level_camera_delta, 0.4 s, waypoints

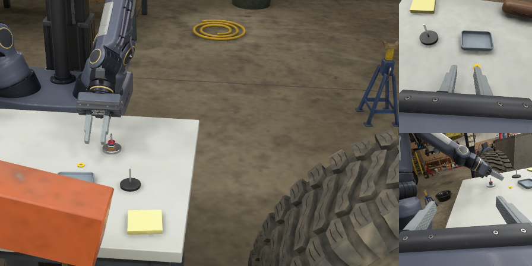R -576 734 1574, 100 7 5, 4 13 -99, 110. L -240 809 1418, -4 62 -79, -100 -1 4, 30. Camera 866, 2 48 88, 100 -3 0

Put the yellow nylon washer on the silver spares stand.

R499500500500500500500 L474520471499470499500
